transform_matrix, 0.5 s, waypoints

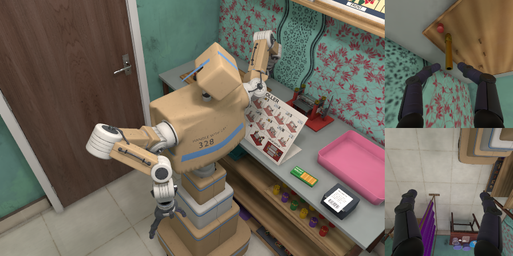R 273 -383 229, 0 0 -100, 0 100 0, 126, tips 0 -74 146, 0 74 147. L -301 725 135, -42 27 -87, -54 -84 0, 34, tips 0 26 146, 0 -25 147. Base. Camera 842 -670 1345, -59 42 -69, 60 80 -2
right matrix: -1.000 0.000 -0.002 0.273 0.000 1.000 0.000 -0.383 0.002 0.000 -1.000 0.229; gripper: 0.126; thumb: 0.000 -0.074 0.146; index: 0.000 0.074 0.147
left matrix: 0.731 -0.539 -0.419 -0.301 -0.469 -0.842 0.266 0.725 -0.496 0.002 -0.868 0.135; gripper: 0.034; thumb: 0.000 0.026 0.146; index: 0.000 -0.025 0.147
base: 0.000 0.000 0.000

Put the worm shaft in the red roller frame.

right matrix: -1.000 0.000 -0.003 0.274 0.000 1.000 0.001 -0.382 0.003 0.001 -1.000 0.230
left matrix: 0.730 -0.539 -0.421 -0.307 -0.468 -0.842 0.267 0.727 -0.498 0.002 -0.867 0.125
base: 0.001 0.000 0.000
